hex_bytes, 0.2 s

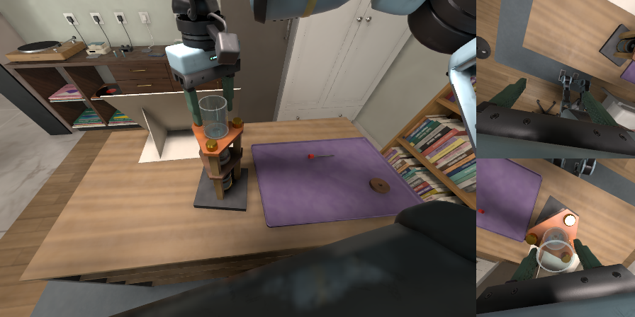R -52 192 295, 0 100 0, -75 0 -66, 69. L -343 121 46, 0 100 0, 97 0 26, 110. Base. Camera 504, 0 76 65, 100 0 0

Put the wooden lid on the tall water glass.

8017FF768800800800608800800800800800800000800800800
